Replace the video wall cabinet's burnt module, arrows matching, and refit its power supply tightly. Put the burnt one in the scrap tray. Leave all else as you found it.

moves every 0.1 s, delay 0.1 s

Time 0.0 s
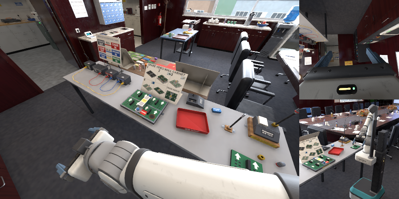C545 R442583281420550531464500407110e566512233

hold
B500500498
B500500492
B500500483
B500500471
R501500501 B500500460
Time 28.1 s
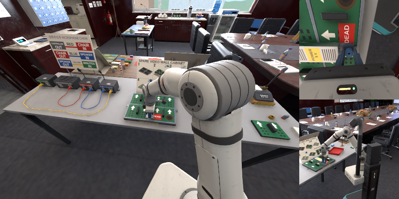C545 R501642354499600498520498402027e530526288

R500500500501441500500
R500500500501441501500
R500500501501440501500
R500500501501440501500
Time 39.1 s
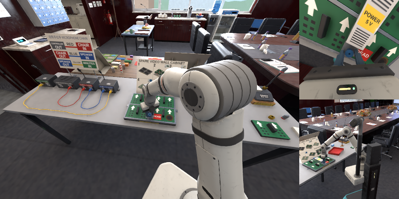C545 R501641354499600499598501522032e531526287

R500500500500558500500
R500500500500554500468
R500500499500533500500
R500500500500512500500
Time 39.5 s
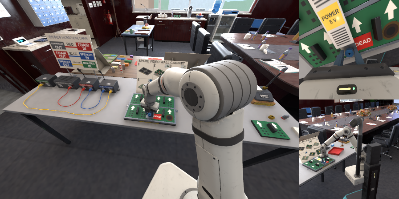C545 R501641354499600498583500445032e531526287

hold
hold
hold
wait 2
R500499500500475500500
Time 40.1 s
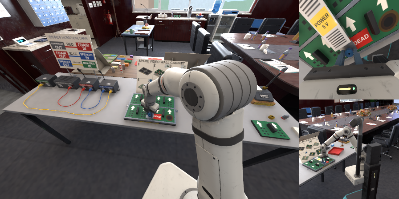C545 R501642353499600498581500441027e531526287

R500500500500451500500
R500500500500443500500
R500500500500442500500
R500500500501442501500
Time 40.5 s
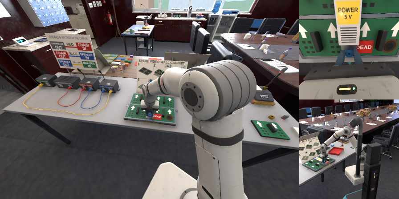C545 R501642353499600498599501516027e531526287

R500500500501442501500
R499500500500442500500
R499500500500442500500
R499500500500442501500
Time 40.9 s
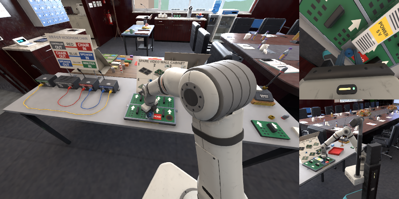C545 R501642354499600498551502586027e530526287

R499500500500442501500
R499500500500442501500
R499500500500443501500
R499500500500443501500
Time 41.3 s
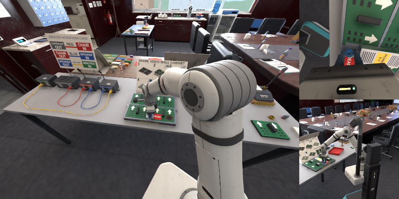C545 R501641354499600499467501595027e530526287

R499500500500442501500
R499500500500442501500
R500500500500442501500
R500500500500442501500
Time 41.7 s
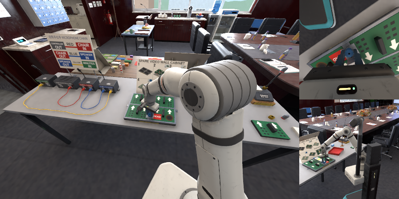C545 R501641354499600498407499536027e531526287

R500499500501446500500
R500498500501466500500
R500497499500488500500
hold
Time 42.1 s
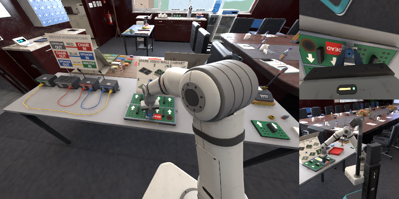C545 R501641354499600499401499485027e531526287

hold
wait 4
R500501500
hold
R500500500
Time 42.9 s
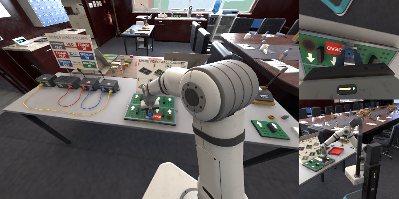C545 R501641354499600499401499485027e531526287

hold
R500498500
R500493500
R501486500500503500500
R503477499500518500500
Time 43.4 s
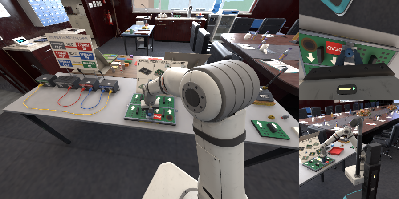C545 R501639353499600499401499485027e531525285

R507473498500534500500
R520481495500545500500
R534492492500550499500
R542498490500551499500
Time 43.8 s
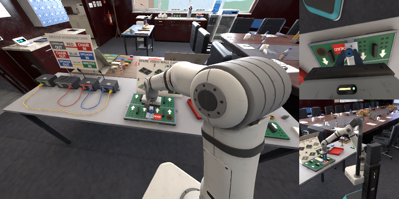C545 R506630353498600499404499529027e535522281

R544499490500551500500
R544499490500552500500
R544500489500552499500
R544500489500551499500
